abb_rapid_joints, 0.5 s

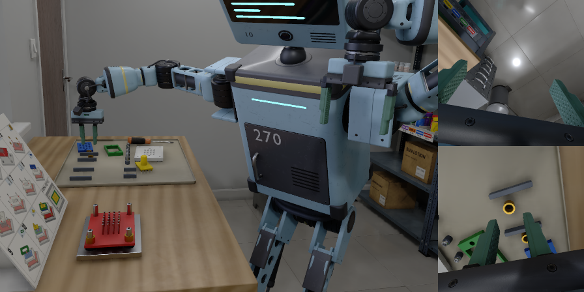R joints 96 105 -86 75 -83 80 -77, 242 -760 77, -1 0 -100, 72 -69 -1, 33. L joints 10 128 43 122 -45 89 -129, 331 278 337, 0 0 -100, 0 100 0, 110. Torso joints 442. Base. Camera 1110 562 491, -76 -60 -26, -63 77 5
T_ROB_R: MoveAbsJ [95.7,104.8,-85.7,74.6,-82.8,80.4,-76.8], vmax, fine, tool0;
T_ROB_R: g_MoveTo 32.6;
T_ROB_L: MoveAbsJ [10.3,128.0,42.7,122.4,-45.2,89.3,-129.2], vmax, fine, tool0;
T_ROB_L: g_MoveTo 110.0;
Set_torso [441.9];
Set_base [0.0,0.0,0.0];

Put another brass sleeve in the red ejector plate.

T_ROB_R: MoveAbsJ [93.5,103.8,-91.1,74.4,-80.3,73.3,-77.6], vmax, fine, tool0;
